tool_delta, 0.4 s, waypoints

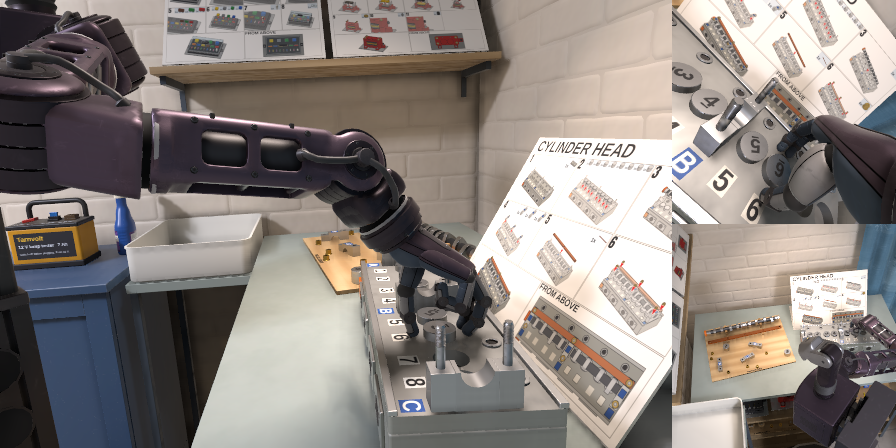R 101 212 443, -1 100 -1, 100 1 8, 45, tips 13 11 105, 21 68 105, 6 69 105, -8 35 50, -18 33 45. Base. Camera 294, -1 21 98, 100 5 0

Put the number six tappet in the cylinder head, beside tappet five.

R500500469499501500501t500500500m500500500r500500502l501499503 B500500500
